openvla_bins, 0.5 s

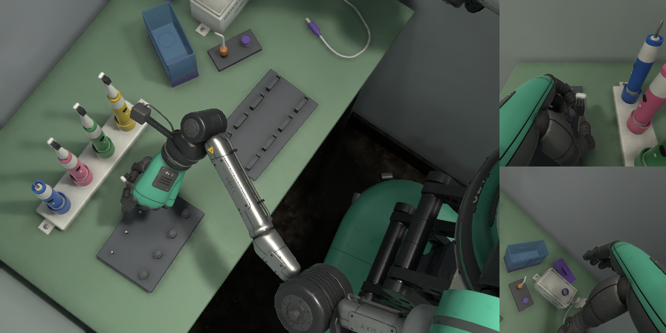R 16 -349 1081, -1 26 97, -91 -41 10, 96, tips 15 -12 123, 21 106 124, 4 106 125, -13 107 122, -28 104 102. L -221 37 1249, -55 6 83, 27 -93 25, 2, tips 18 -33 107, 18 -57 109, 6 -43 67, -10 -40 59, -21 -40 54. Base. Camera 1309, 2 -26 -97

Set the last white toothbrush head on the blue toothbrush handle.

128 128 128 128 128 128 255 128 128 128 128 128 128 128 128 128 128 128 128 128 128 128 103 128 97 126 148 197 0 128 128 128 128 128 128 128 127 126 128 127 127 128 127 127 128 128 128
